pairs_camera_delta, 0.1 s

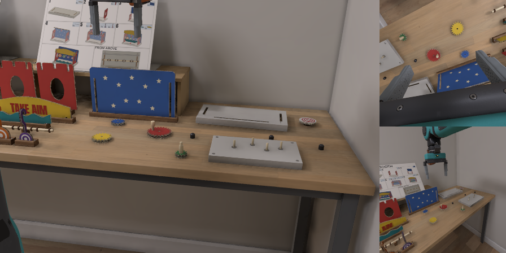R -191 -248 944, -2 93 36, -95 -13 29, 110. Camera 1210, 2 -93 -36

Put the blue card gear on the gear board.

position x=-7 y=+21 z=+29 rotation rx=-1.0 ry=-8.5 rz=-3.1 grip=-3
